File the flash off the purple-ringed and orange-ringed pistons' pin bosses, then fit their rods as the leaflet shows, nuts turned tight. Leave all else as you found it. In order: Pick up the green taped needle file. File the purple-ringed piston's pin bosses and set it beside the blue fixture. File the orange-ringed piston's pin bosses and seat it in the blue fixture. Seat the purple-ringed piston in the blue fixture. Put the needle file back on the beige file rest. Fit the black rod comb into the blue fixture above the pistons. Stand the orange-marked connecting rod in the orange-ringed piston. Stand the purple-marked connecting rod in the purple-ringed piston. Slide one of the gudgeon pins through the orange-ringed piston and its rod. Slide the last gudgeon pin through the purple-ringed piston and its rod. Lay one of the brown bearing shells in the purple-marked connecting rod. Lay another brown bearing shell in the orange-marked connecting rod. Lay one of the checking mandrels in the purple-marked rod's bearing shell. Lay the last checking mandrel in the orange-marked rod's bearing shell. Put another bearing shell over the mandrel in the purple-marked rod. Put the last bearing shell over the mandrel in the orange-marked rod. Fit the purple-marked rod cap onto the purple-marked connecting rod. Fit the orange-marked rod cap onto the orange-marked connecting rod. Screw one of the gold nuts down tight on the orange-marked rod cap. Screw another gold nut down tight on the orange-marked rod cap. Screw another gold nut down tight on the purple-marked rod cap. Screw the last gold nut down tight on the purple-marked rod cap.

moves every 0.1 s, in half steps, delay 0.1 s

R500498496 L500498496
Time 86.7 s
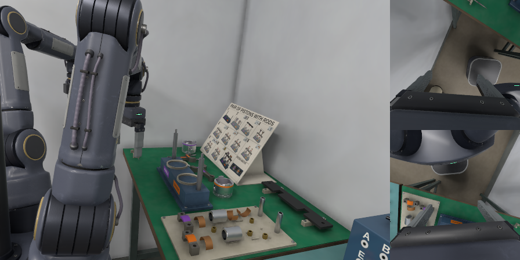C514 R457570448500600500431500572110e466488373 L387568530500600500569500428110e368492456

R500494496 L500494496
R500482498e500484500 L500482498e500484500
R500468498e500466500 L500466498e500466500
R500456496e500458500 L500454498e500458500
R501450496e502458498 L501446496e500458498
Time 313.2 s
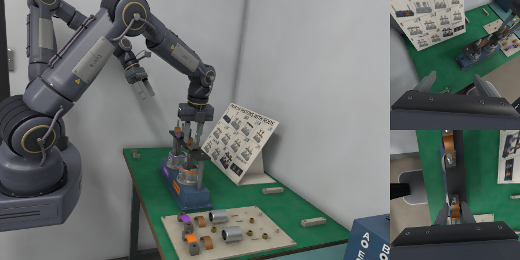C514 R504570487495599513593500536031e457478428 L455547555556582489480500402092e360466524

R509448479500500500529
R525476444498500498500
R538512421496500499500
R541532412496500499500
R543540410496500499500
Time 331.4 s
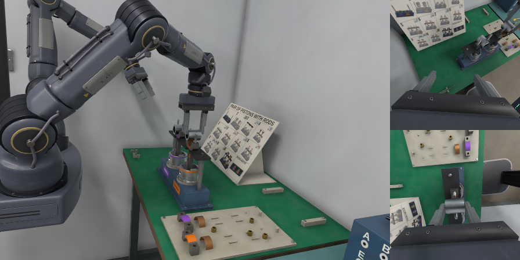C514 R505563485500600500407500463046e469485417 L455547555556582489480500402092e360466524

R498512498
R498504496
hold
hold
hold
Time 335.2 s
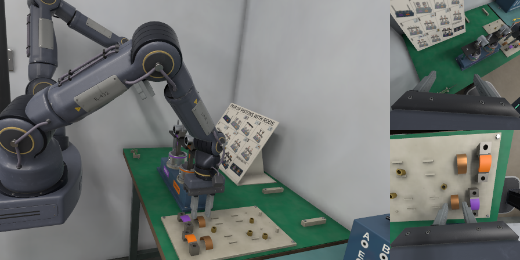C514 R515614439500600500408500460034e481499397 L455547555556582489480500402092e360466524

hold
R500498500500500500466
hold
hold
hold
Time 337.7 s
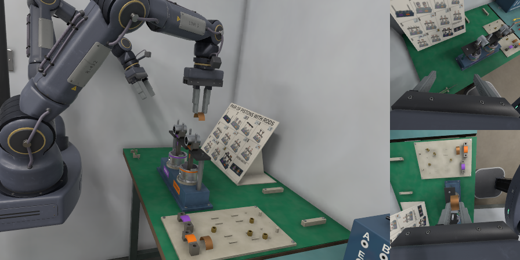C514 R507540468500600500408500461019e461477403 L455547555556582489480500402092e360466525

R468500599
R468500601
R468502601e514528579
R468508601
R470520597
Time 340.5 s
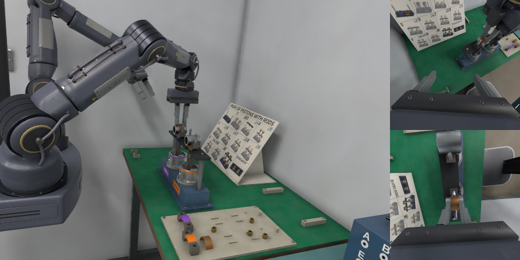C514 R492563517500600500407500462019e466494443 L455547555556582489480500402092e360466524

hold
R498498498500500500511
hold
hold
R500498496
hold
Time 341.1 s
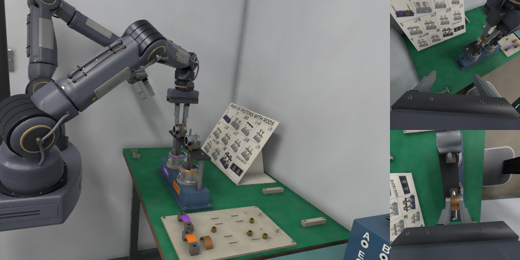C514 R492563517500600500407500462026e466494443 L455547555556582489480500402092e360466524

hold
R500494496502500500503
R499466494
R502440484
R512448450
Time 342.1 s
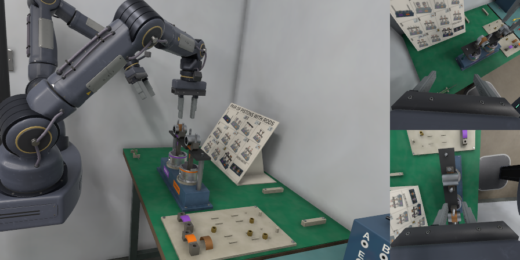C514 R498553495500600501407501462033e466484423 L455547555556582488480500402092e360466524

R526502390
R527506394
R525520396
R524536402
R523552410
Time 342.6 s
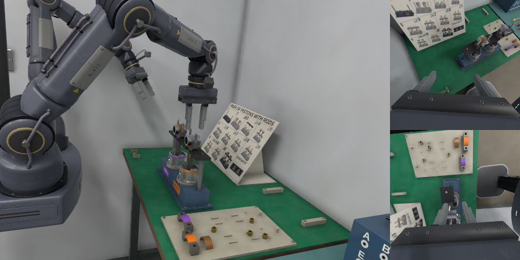C514 R505555466500600501407501462033e463479402 L455547555556582488480500402092e360466524

R520566417
R518574421
R519574425
R517576427
R517576427
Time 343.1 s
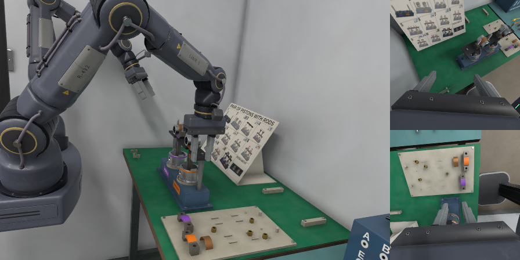C514 R512573443500600501407500462033e464480392 L455547555556582489480500402092e360466525

R517576425
R517574425
R517576425
R517574429
R513568446
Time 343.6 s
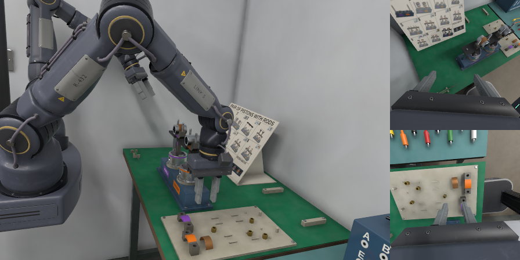C514 R517595423500600501407500462033e469487385 L455547554556582489480500402092e360466525

R508556467
R502532486
hold
hold
hold
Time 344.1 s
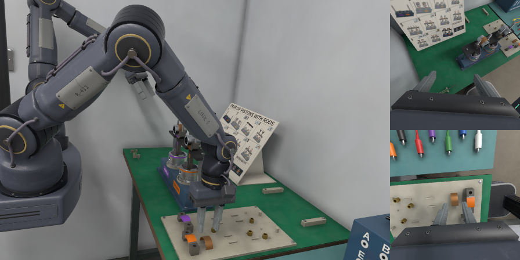C514 R519607415500600501407500462033e474493382 L455547554556582489480500402092e360466524

hold
hold
hold
R498498502
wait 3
R498518498500498500500
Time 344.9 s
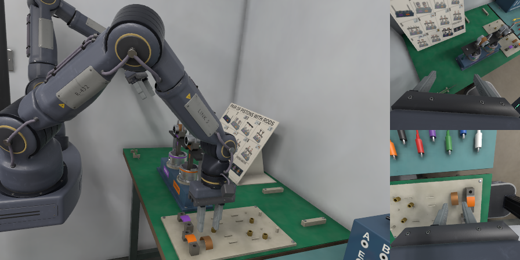C514 R519607416500600500407500462033e474493383 L455547554556582489480500402092e360466524

R500534498500496500500
R500534498e518526498
R500522500
R498510500
hold
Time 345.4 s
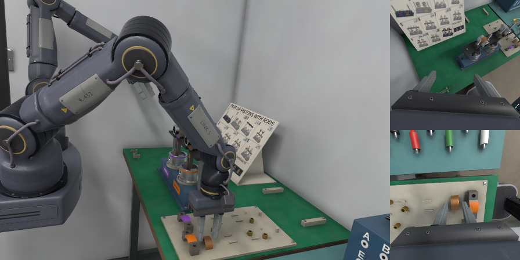C514 R520614415500600500408500461033e477498382 L455547554556582489480500402092e360466524

hold
hold
R498498500500500500466
hold
hold
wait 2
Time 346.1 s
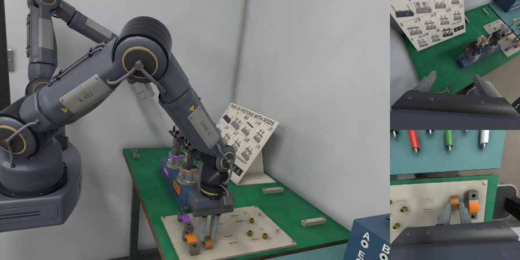C514 R519614416500600500408500461020e477498383 L455547554556582489480500402092e360466524

hold
R498480498
R498450500
R497424506
R496408513
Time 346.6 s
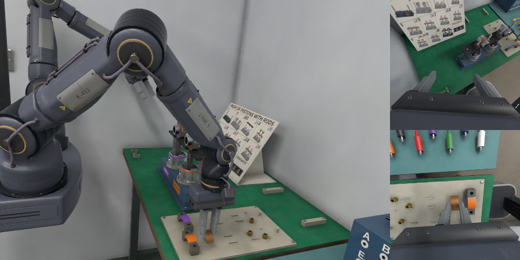C514 R519607416500600500408500461020e475495382 L455547554556582489480500402092e360466524

R494400519
R495396523
R495398523
R493396523
R493398525498502500500
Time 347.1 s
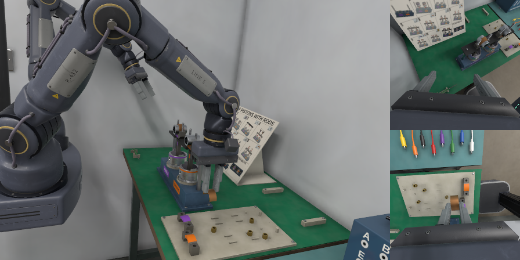C514 R518580421500600500408500461020e463483382 L455547555556582489480500402092e360466524

R492398529
R491404541
R487420558
R481442577
R479464591500502502500
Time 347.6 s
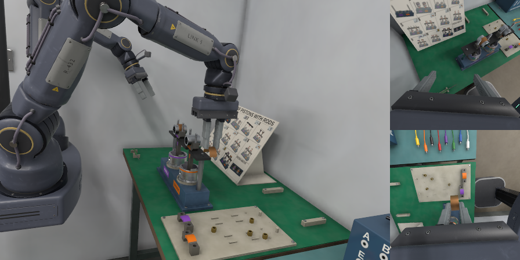C514 R516555434500600500408500462020e456476386 L455547554556582489480500402092e360466524

R478482599
R477492604
R476494600
R475494604502500498500
R477494602
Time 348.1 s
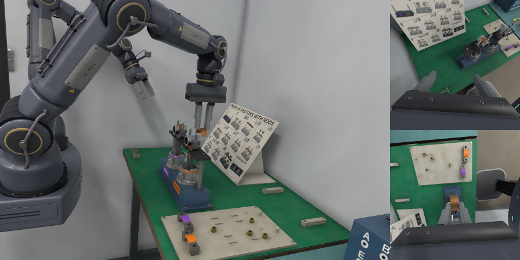C514 R510551461499600499407499463020e462478399 L455547555556582489480500402092e360466524

R476494600
R481502587502502500500e524524560
R486516564
R490520535
R494508513
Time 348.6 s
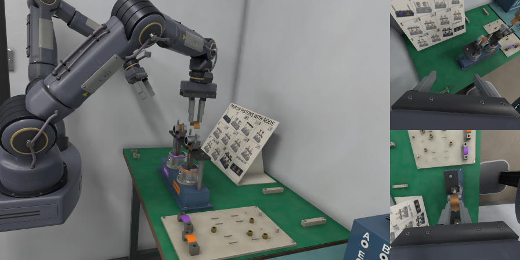C514 R505553484500600500407500463020e468483415 L455547555556582489480500402092e360466524

hold
hold
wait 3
R500500496
hold
R500498496
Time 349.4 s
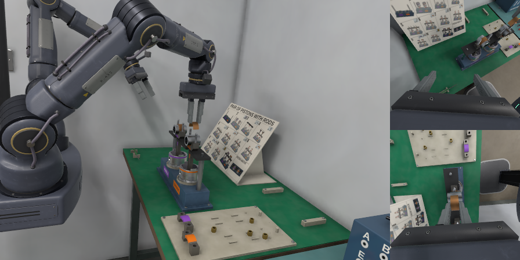C514 R504553485500600500407500463020e468484416 L455547555556582489480500402092e360466524

hold
hold
R498518498
R498536498
R498540498
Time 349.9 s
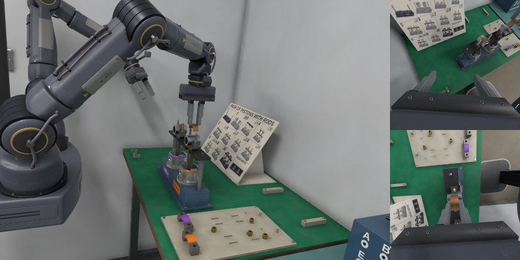C514 R504556485500600500407500463020e468484416 L455547555556582489480500402092e360466524

R498536498
R498524498
R498516498
hold
R500500498
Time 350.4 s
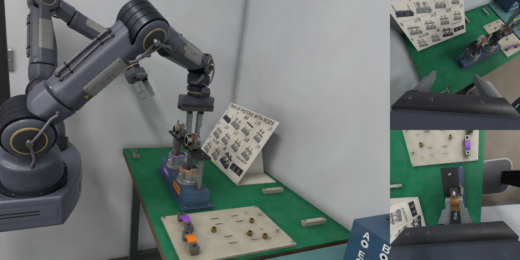C514 R504564485500600500407500463020e470486416 L455547555556582489480500402092e360466524

hold
hold
R498498498500500500511
hold
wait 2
R500494498500500500504
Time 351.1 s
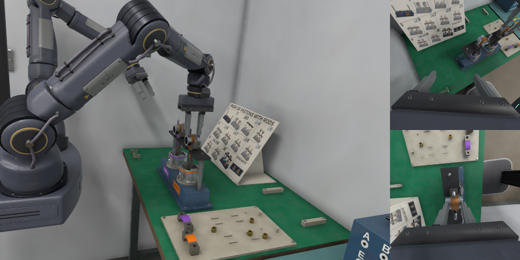C514 R504564485500600500407500463031e470486417 L455547555556582489480500402092e360466524

R499466494
R498440486
R496448452
R498478418500498500500
R498520407
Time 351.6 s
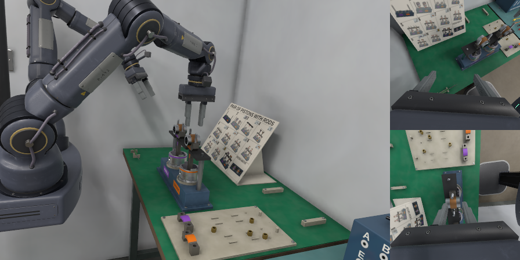C514 R504554478500600500407500463035e467482412 L455547555556582488480500402092e360466524

R497554416
R499574426500498500500
R499582432
R498586436
R496588436500498500500
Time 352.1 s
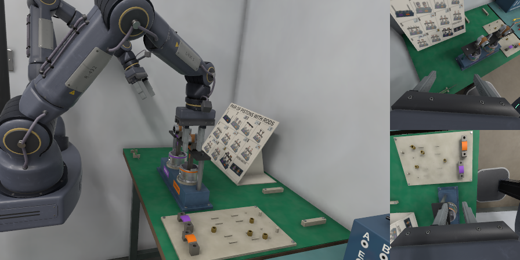C514 R504572457500600500408500462035e464480398 L455547555556582489480500402092e360466524

R496586436
R498586436
R498584438500498500500
R498586438
R498574456e529530486
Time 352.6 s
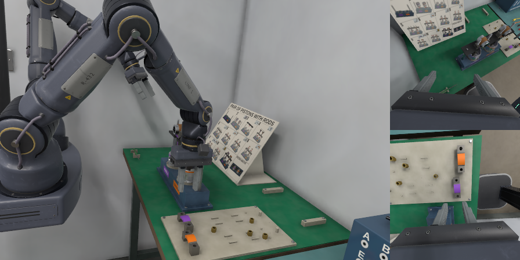C514 R504596440500600500408500460035e469485392 L455547555556582489480500402092e360466524

R497558474
R498532486
R499508494
hold
hold
hold
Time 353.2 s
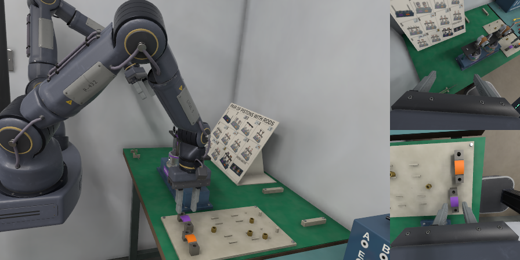C514 R504606434500600500408500460035e473490391 L455547555556582489480500402092e360466525

R498498500
R498498502
hold
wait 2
R498516498
R500532498
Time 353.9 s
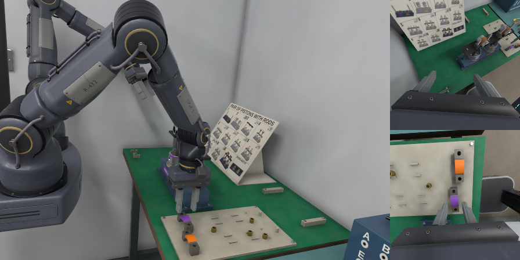C514 R504606435500600500408500460035e473490391 L455547555556582489480500402092e360466525

R502530500
R500520498
R498510498
hold
hold
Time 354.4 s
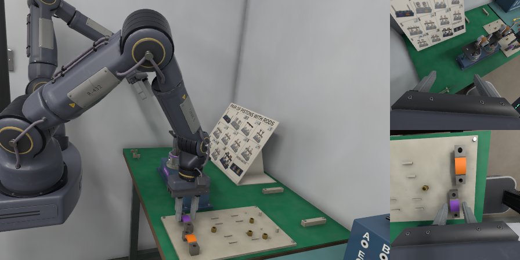C514 R504613435500600500408500460035e477494393 L455547555556582489480500402092e360466525

hold
R500498500500498498465
hold
R498498498500500500500
hold
hold
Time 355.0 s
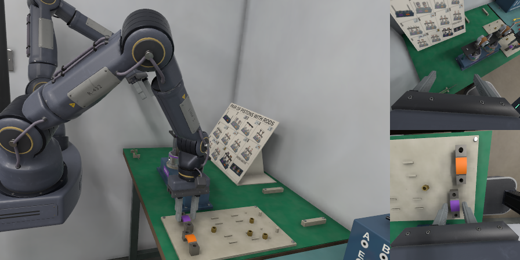C514 R504613435500600500409500459030e477494393 L455547555556582489480500402092e360466525

hold
R498482500
R498452502
R499422506
R496406513
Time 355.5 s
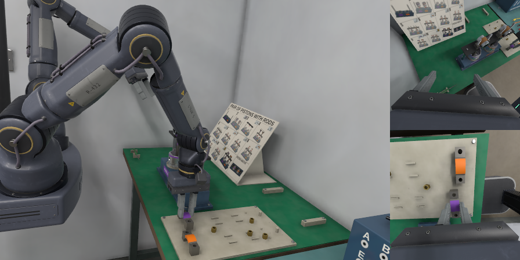C514 R504608435500600500409500459021e474491392 L455547555556582489480500402092e360466525

R494400519
R495398523
R497396525
R495394525500502500500
R495396527
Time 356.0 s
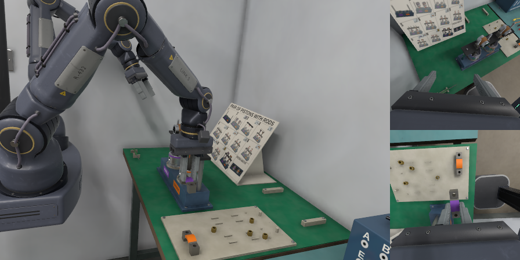C514 R504582440500600500409500459021e462480389 L455547555556582489480500402092e360466525

R494398531
R491408543
R490422562
R488442580
R486468595500502500500
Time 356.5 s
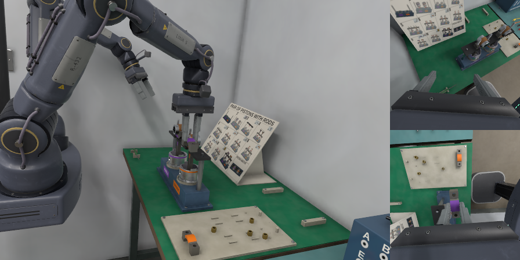C514 R502556451500600500408500460021e456475392 L455547555556582489480500402092e360466525

R484486601
R484492601
R483492603
R483494603e528530577
R483494605
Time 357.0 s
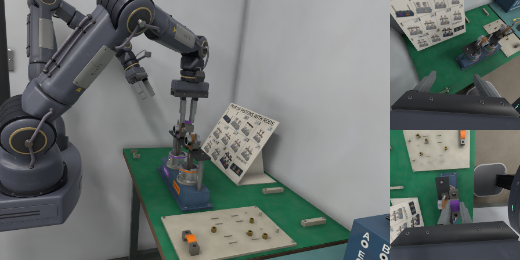C514 R498551478500600500408500461021e463479409 L455547555556582489480500402092e360466525

R484494601
R482492601
R482494601
R487502586500502500500
R490516562
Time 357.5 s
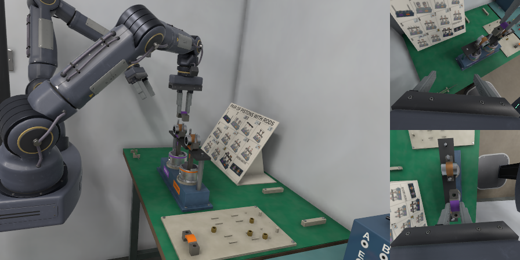C514 R493550508500600500408500461021e466488434 L455547555556582489480500402092e360466524

R492518535
R497508510
hold
hold
hold
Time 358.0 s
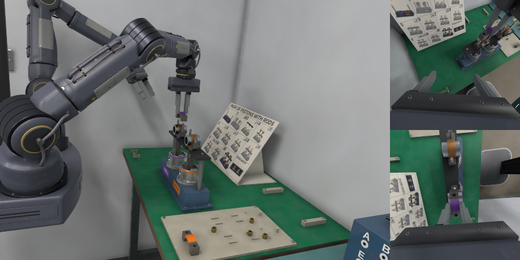C514 R492553517500600500408500462021e465493443 L455547555556582489480500402092e360466524

hold
hold
R499498494
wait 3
R498500498
R496504499502500500500
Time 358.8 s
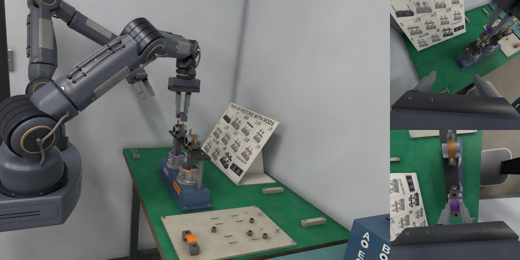C514 R492553517500600500408500462021e465493443 L455547555556582489480500402092e360466524

R496508499
R500508498
R500508496
R498508496
R498508498
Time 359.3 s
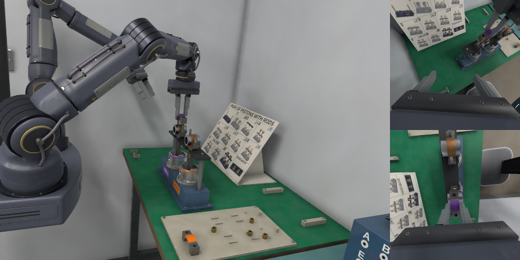C514 R492555517500600500408500462021e466493442 L455547555556582489480500402092e360466524

R500508498
R500508498
R500508498
R498508496
R498508496
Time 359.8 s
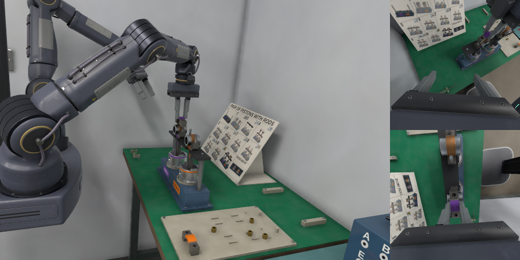C514 R492558517500600500408500462021e466494442 L455547555556582489480500402092e360466524

R500508498
R500508498
R500508498
R498508496
R498508496
